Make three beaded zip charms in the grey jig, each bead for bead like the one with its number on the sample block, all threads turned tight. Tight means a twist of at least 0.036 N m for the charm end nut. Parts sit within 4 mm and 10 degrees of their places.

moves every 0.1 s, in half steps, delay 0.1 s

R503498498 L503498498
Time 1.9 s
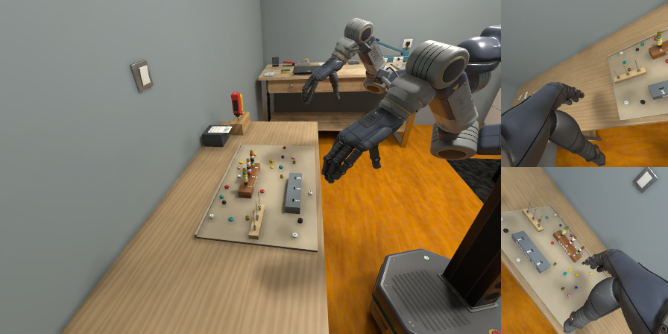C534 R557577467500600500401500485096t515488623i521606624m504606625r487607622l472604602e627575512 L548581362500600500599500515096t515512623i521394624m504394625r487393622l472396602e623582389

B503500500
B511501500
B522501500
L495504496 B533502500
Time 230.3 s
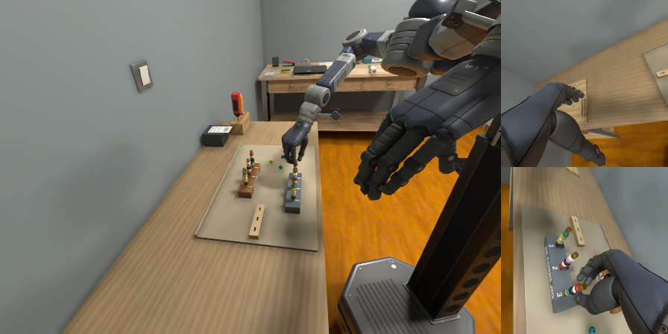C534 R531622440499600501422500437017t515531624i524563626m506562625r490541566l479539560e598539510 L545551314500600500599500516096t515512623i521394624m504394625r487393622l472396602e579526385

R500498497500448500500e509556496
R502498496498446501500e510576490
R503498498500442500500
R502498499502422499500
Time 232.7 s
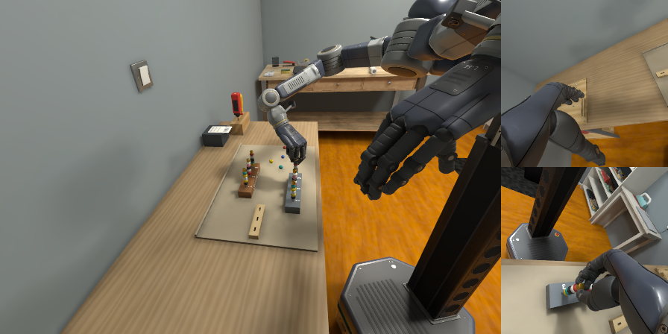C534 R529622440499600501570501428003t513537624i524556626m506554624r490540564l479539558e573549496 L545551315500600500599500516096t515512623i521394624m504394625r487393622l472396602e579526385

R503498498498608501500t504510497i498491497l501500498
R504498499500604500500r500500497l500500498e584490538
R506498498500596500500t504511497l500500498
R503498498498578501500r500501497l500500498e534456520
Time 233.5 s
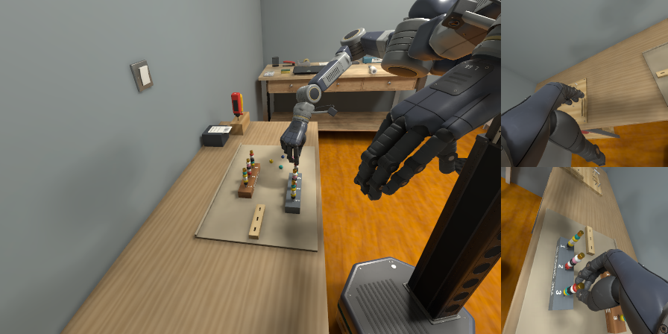C534 R530622440499600501442500418002t513537624i525556626m506553624r490541558l479540553e597538509 L545551314500600500599500516096t515512623i521394624m504394625r487393622l472396602e579526385

R505498496498554501500r500502499l500501499e543576498
R503498498498556501500t504509498i498491497m500499500
R502498499500556500500t505510497
R500500497502570499500t505511497i497491497m500497499
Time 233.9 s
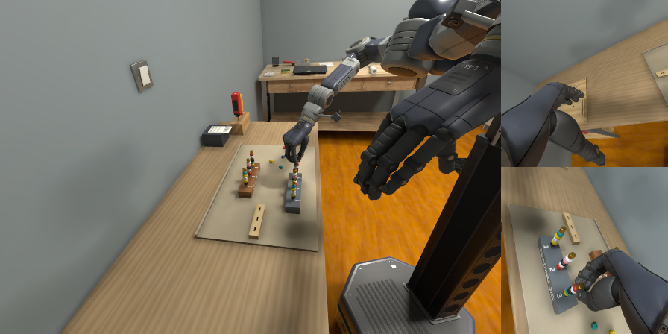C534 R531622440499600500413499451003t514537624i525556626m506553624r490543556l478541551e605551509 L545551315500600500599500516096t515512623i521394624m504394625r487393622l472396602e579526385

R500500497500592500500i497490496
R502498499500606500500
R500498500500610500500m500499499e459614403
R502500499500606500500
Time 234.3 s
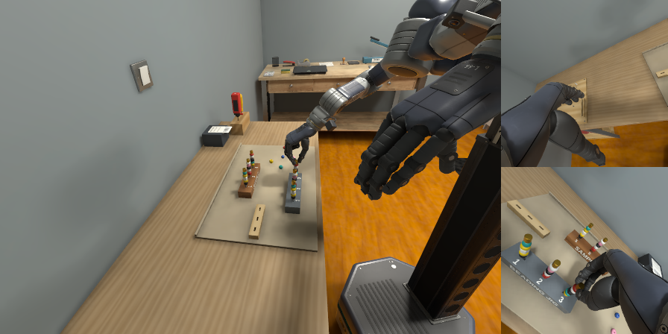C534 R530622439498600499401499513002t514537624i525556626m506552624r490543556l478541551e609578496 L545551314500600500599500516096t515512623i521394624m504394625r487393622l472396602e579526385

R503502498500596497500e441568402
R506502498500572497500t502505498i499495498
R509502499502540496500t500499500i500501500
R507502500502516496500t500498500i500502500m500502500
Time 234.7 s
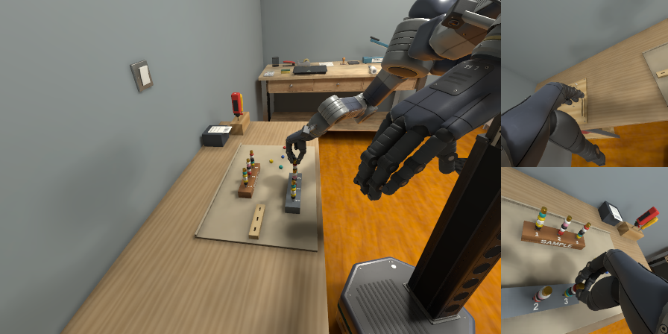C534 R530622439498600499432499573002t514537624i525556626m506552624r490543556l478541551e598593477 L545551314500600500599500516096t515512623i521394624m504394625r487393622l472396602e579526385

R506502501502504499500t500497500i500503500m500503500
Rt500496500i500504500m500505501
Rt501495500i499506500m500507501r500498502l500499501
Rt501497500i499504499m500507501r500497504l500499503
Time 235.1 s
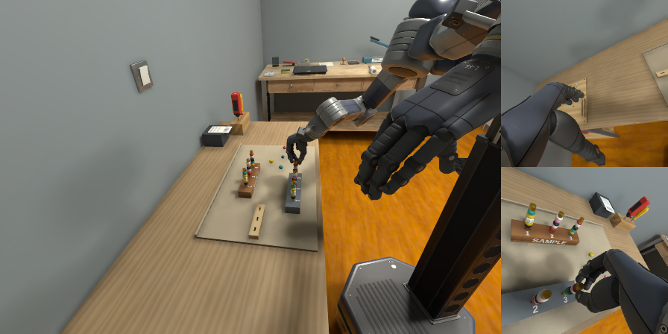C534 R530622439499600500437499578009t514534624i525560626m506555624r490543556l478541551e597594475 L545551314500600500599500516096t515512623i521394624m504394625r487393622l472396602e579526385

Rt501499500i499501499r500498507l501497504
R502498499l501499505
R502498499500496500500r500500503
R500500497500484497500r500500502l501500503
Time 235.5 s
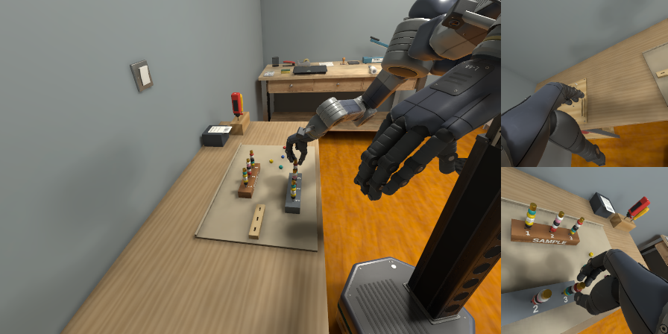C534 R530622439499600500437499578017t515531624i524563625m506562625r490540562l479539555e597594475 L545551314500600500599500516096t515512623i521394624m504394625r487393622l472396602e579526385

R499500498500464497500r500500502l500500502
R497498500502434499500l500500502e533462565
R501498502500408500500r500500502
R506498501499398498500l500500501e552420596
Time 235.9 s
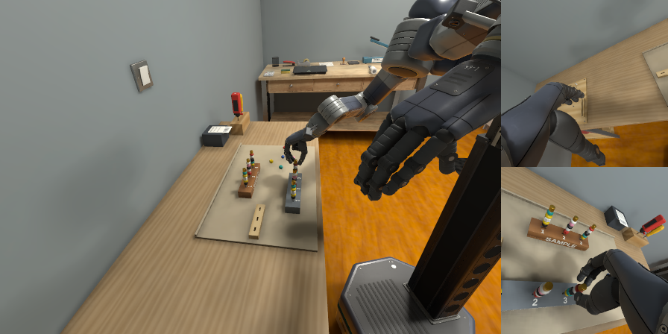C534 R529622439500600501417500556017t515531624i524563625m506562625r490541565l479539558e601590482 L545551314500600500599500516096t515512623i521394624m504394625r487393622l472396602e579526385

R506498501499398498500
R504498499497400500500e516384583
R502498499497404500500
R500498500497418500500
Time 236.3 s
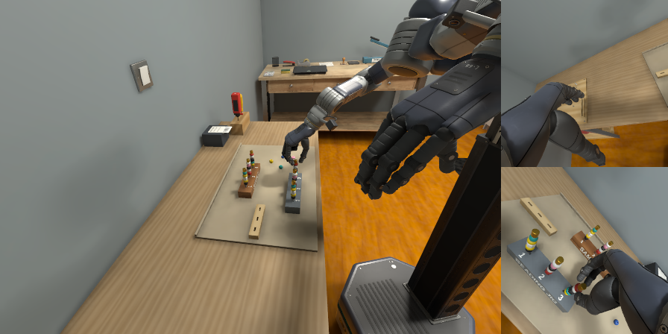C534 R530623439501600501402502482017t515531624i524563625m506562625r490540566l478539559e609569502 L545551315500600500599500516096t515512623i521394624m504394625r487393622l472396602e579526385

R499496498498432501500
R499496498498440501500
R500496500498442501500e464450501
R498496501498442501500e484506495
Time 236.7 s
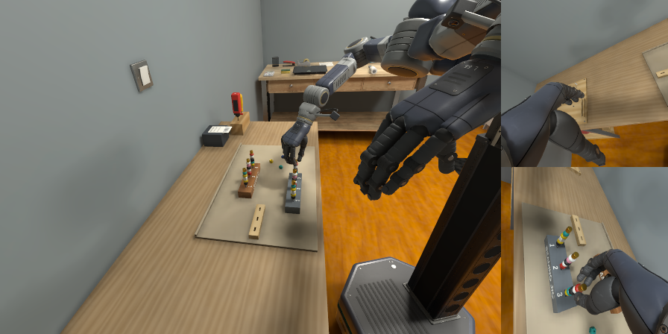C534 R530623440501600502426502433017t515531624i524563625m506562625r490540566l478539559e600545509 L545551314500600500599500516096t515512623i521394624m504394625r487393622l472396602e579526385

R499496498497442500500
R502498496499438498500
R502498496500422500500
R500498497498404501500e433524469
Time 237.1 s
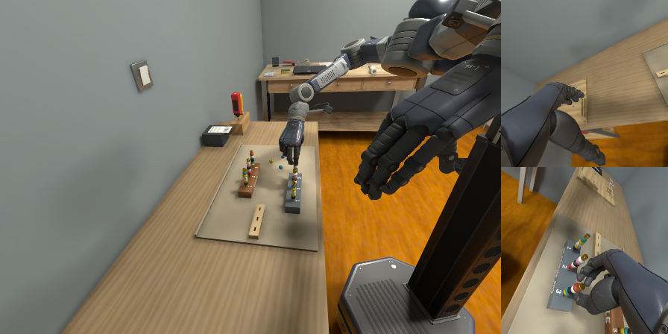C534 R530622440501600501462501407017t515531624i524563625m506562625r490540566l478539559e597549508 L545551315500600500599500516096t515512623i521394624m504394625r487393622l472396602e579526385

R500498497498398501500
R500500497500396500500e406500452
R500500497502396499500e403488445
R500498497500398500500
